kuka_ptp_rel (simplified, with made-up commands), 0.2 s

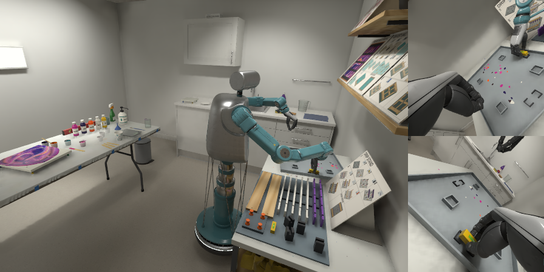R joints 52 22 -34 65 70 -77 -63, 566 -162 40, 6 -1 -100, 20 98 1, 13, tips 15 31 124, 21 59 125, 4 59 125. L joints 82 50 -72 120 58 -77 51, 483 159 212, 0 0 -100, -95 32 0, 0, tips 14 -42 123, 21 -50 125, 4 -49 124. Torso joints 356. Base. Camera -107 -1458 738, -5 93 -36, 100 6 3

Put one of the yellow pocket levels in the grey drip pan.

R: PTP_REL {A1 -0.67, A2 0.23, A3 -0.01, A4 0.95, A5 -0.27, A6 0.60, A7 -0.31}
R: GRIP(0.6)
